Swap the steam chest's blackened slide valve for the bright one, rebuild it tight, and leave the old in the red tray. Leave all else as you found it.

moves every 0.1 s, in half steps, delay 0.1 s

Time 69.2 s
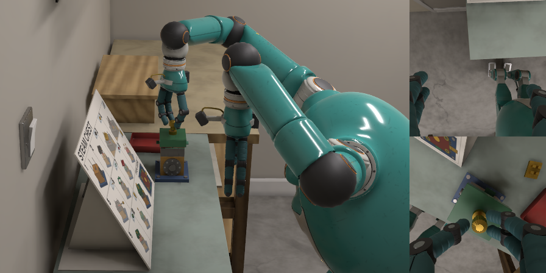C522 R485657679500600500439500579020t500481646i512518646m488518647e525610741 L521642562500600500503500600126t500575645i512426647m488426647e556618506

R500498500t500505500i500495500m500495500
R500496500500492500500t500500499i500495500m500500499
R502498501500456500500t500503499i500499500m500497499
R502498501498418499500t500508497i500496498m500493498
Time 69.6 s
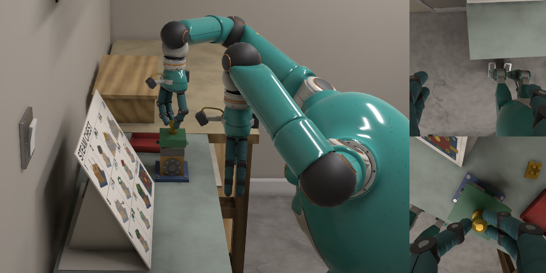C522 R485656679500600500437500578014t500484646i512514647m488516647e525610741 L521642562500600500503500600126t500575645i512426647m488426647e556618506

R501498503498402499500t500513495i500493496m500490497e496510503
R501498503500398500500t500511496m500492497
R499498502500396500500t500511495m500492497
R499498502500396500500t500513495i500493498m500491497
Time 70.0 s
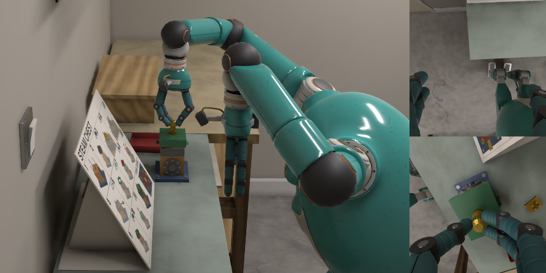C522 R486656679500600500402500521011t500485646i512513646m488515647e524613742 L521642562500600500503500600126t500575645i512426647m488426647e556618506

R499498502498398499500t500514494i500492497m500490496e496508500
R499498502498398499500
R497498501500398500500
R497498501500396500500
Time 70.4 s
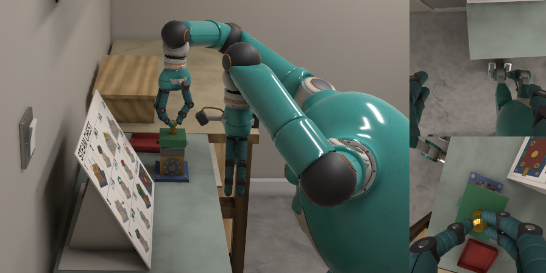C522 R486656680500600500416500446011t500486646i512513646m488515647e522616742 L521642562500600500503500600126t500575645i512426647m488426647e556618506

R496498500500398500500
R496498500500398500500e494512499
R496498500498398499500
R495498497498398499500e496502495
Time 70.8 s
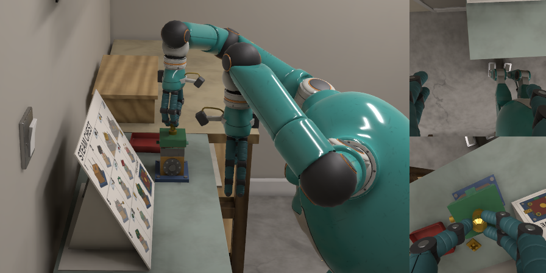C522 R486656680500600500479500402011t500486646i512513646m488514646e521619742 L521642562500600500503500600126t500575645i512426647m488426647e556618506

R495498497500396500500e503492499
R497500496500396500500
R497500496498398499500e495508497
R497500496498398499500e501494498
